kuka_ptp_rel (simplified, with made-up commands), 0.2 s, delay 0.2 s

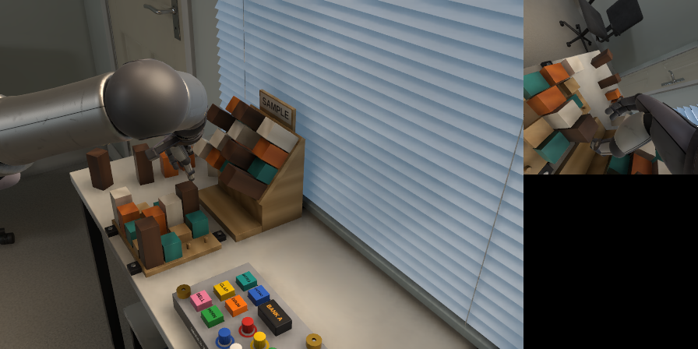R joints 123 50 44 123 -66 -26 -42, 418 -47 867, 20 0 -98, 4 100 1, 44, tips 12 10 104, 20 68 105, 5 67 106, -8 34 52. Torso joints 706. Base. Camera 53 -878 1390, 48 71 -51, 83 -56 0

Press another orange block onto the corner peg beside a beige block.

PTP_REL {A1 -0.03, A2 -0.05, A3 0.01, A4 -0.04, A5 0.02, A6 0.02, A7 -0.01}
GRIP(43.0)
SET_ring({ring_x 0.0, ring_y -0.2, ring_z 0.9})
